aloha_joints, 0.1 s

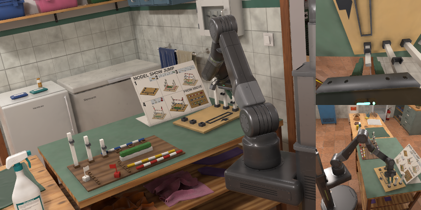R joints 38 46 80 -32 48 86, 442 -481 96, -11 -41 -91, 97 -25 0, 28. Torso joints 470. Base. Camera -603 1297 763, 64 -71 -30, -77 -62 -16
[0.665, 0.805, 1.395, -0.553, 0.835, 1.508, 0.25, 0.470, 0.000, 0.000, 0.000]

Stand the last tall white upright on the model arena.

[0.633, 0.756, 1.403, -0.535, 0.877, 1.493, 0.25, 0.470, 0.000, 0.000, 0.000]
